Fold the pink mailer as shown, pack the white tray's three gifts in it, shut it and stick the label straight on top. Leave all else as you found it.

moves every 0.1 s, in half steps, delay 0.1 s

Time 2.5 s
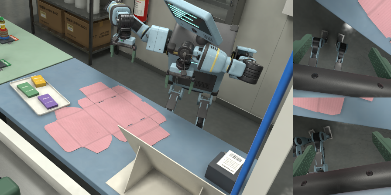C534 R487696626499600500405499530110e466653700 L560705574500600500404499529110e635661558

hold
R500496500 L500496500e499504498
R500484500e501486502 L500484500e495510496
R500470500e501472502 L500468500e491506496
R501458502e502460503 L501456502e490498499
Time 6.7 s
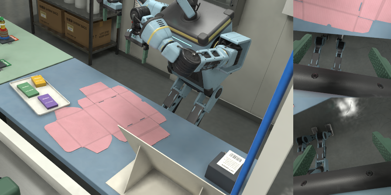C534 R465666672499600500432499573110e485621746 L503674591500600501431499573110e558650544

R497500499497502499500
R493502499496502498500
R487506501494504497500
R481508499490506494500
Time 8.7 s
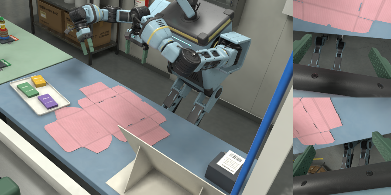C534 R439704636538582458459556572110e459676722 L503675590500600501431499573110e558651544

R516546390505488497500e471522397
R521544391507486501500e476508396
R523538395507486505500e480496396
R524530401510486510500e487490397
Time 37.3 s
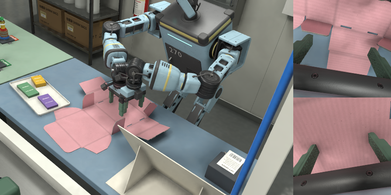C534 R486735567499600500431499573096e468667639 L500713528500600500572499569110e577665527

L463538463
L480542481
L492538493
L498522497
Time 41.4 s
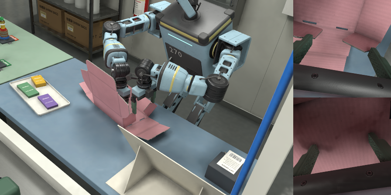C534 R486735567499600500431500573096e468667639 L518716545510599509572487568107e588666522

L483520482
L484522484499500498482
L482524480495500503500
L484524484492500507483
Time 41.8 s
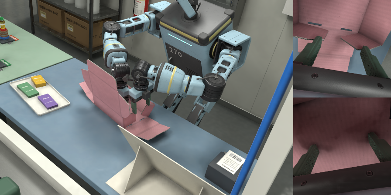C534 R486735567499600500431500573096e468667639 L515716542511599510572485568066e585666523

L485526481487500514500
L487524485484500516485
L490524487490500510500
hold
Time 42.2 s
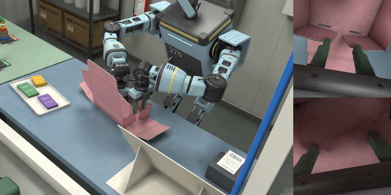C534 R486735567499600500431500573096e468667639 L513718540500600501572499569036e588667522

hold
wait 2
R498534501 L497520495502500496485
R498530501 L497524495503500494500
R498516501 L498526497505500493500
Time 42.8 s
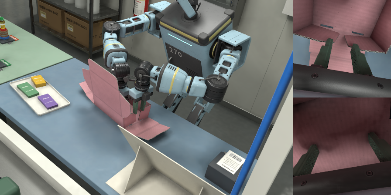C534 R486735567499600500431500573096e468667639 L513718540500600501572500569033e588667522

R497500499 L498520497506500494500
R497476499 L498520497504500495500
R497450499499500498479e492468507
R495430503e490456510
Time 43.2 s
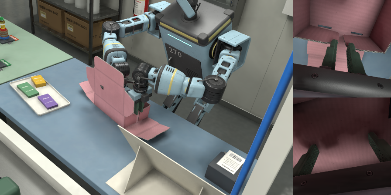C534 R486731567500600500431500572096e467664640 L513720540504600504573494569020e587668522

R493424511500500500460e489456513
R482418522500500500470e482456529
R469422534499500498472e474462543
R447448553498500497500e463476565
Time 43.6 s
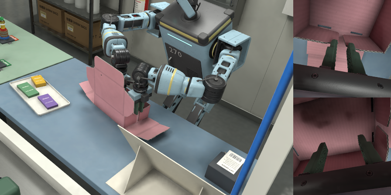C534 R484713571500600499431501573045e463654646 L513720540504600504573494569020e586668523

R432476566497500495491e458490584
R424494573497500495500e460502592
R424502573497500495491e467506595
R424506573497500495500e473508591
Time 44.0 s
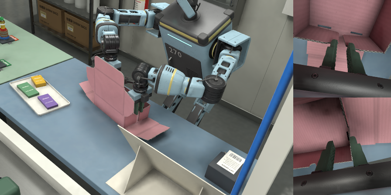C534 R471708584503600496431504572030e456653661 L513720540504600504573494569020e586668522

R422506574497500495491e480508590
R424506573497500495500e486510584
R421504572495500496496e491508581
R428514568495500496500e495512572
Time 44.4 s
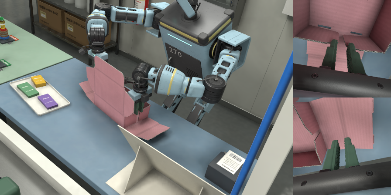C534 R453708602507599493431510572006e451655685 L513720540504600504573494569019e586668523

R439524558496500498495e499512558
R455540542498500497500
R470552524
R485564511
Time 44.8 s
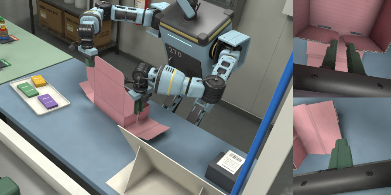C534 R442713613509599490432514572000e451658694 L513720540504600504573494569020e586668523

R496564500
R501556497
R502542495
R502524496
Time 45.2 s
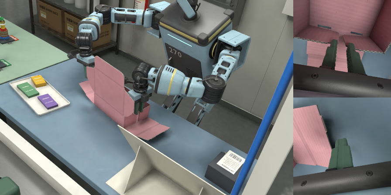C534 R441727615510599490432514572000e451664694 L513720540504600504573494569020e586668523

hold
hold
R497502499
hold
hold
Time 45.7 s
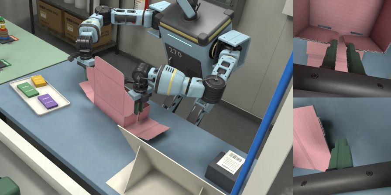C534 R441729615509599490432514572000e451665694 L513720540504600504573494569019e586668523

R498504497
R495504496
hold
hold
hold
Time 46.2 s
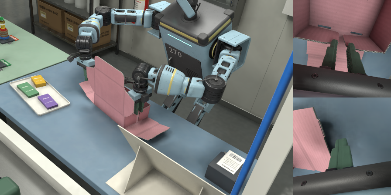C534 R440729614509599490432514572000e451665694 L513720540504600504573494569019e586668523

R507500489
R517496481e499492487
R515484482
R512470484
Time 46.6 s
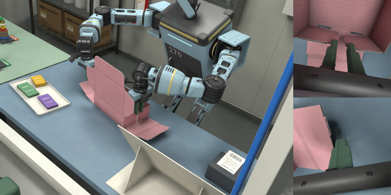C534 R443728612509599490432514572000e451664692 L513720540504600504573494569019e586668523

R512460481
R517454477
R521454472
R524456470499500498500
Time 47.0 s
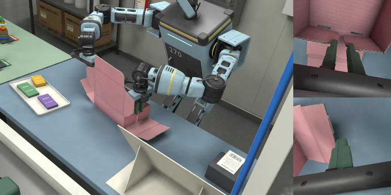C534 R447717608509599490432513572000e450660689 L513720540504600504572494569019e586667523

R527460466
R530462464e501476469
R541458454500500500500
R547456446500500500510
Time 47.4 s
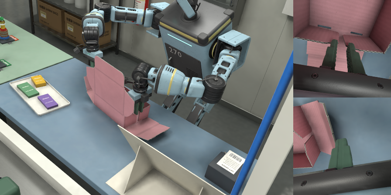C534 R453708601509599490432514572000e451655683 L513720540504600504572494569019e586668522

R544466448501500502509
R535478457503500501516
R532486463504500502500
R530494464504500502540
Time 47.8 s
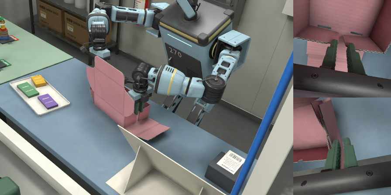C534 R462702592508599492432512572020e453652672 L513720540504600504572494569019e586668523

R532502463506500506500
R531508462509500508538e518484446
R529516465509500508500e519488448
R523526471507500508516
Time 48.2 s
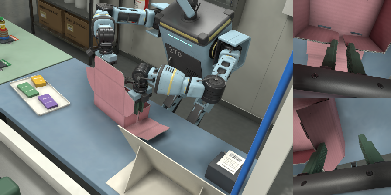C534 R469703584502600497432504573072e456650661 L513720540504600504572494569019e586667523

R519540473497500506500
R515550473484500504500
R510556473472502500500
R505556476468502500496
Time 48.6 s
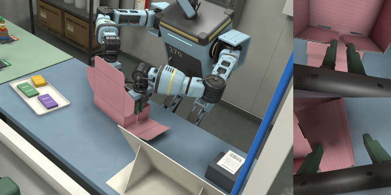C534 R473713579499599487432509573078e456655660 L512720540504600504573494569019e586667523

R498556480475502512500
R489554485484504525489
R485548490488502532500e502508492
R479544496489502534487e502506492
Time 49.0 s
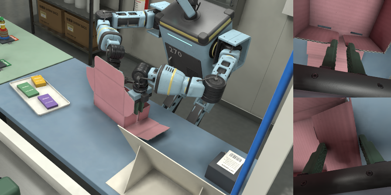C534 R472722576486596474432510573063e455660662 L512720540504600504573495569019e586667523

R477540499490502531500e502510495
R478534501492502526490
R481524506496500514487
R484514509500500504483
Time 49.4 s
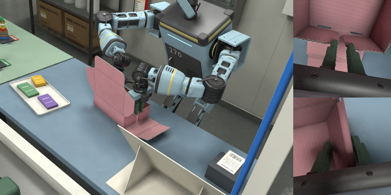C534 R468730576467588467431501573037e455662661 L512720540504600504573495569019e586668523

R486508508
R487506510503502501481
hold
hold
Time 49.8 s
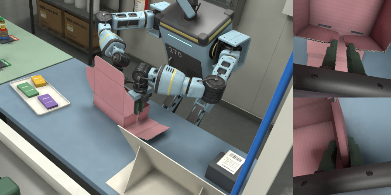C534 R466730577467588467432502573020e455663663 L512720540504600504573495569019e586668523

R494506501
hold
R497516499
R497528499503498501496
R497538499
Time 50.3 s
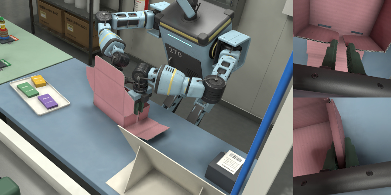C534 R465730578466588467432501573012e455663664 L512720540504600504572495569020e586668523

R499544498
R501542497
R501544497
R501544497
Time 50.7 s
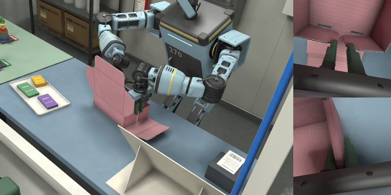C534 R465732578465588468432499574010e455664663 L513720540503600504572495569020e586668523

R501544497
hold
hold
hold
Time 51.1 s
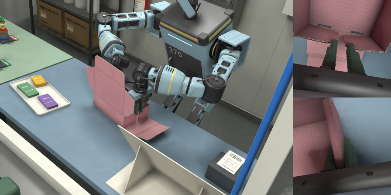C534 R465733578466589469432499574010e455665663 L513720540503600504572495569019e586668523

L497518499
R500536496 L491516505
R501530497 L486514512
R501524497 L488504511
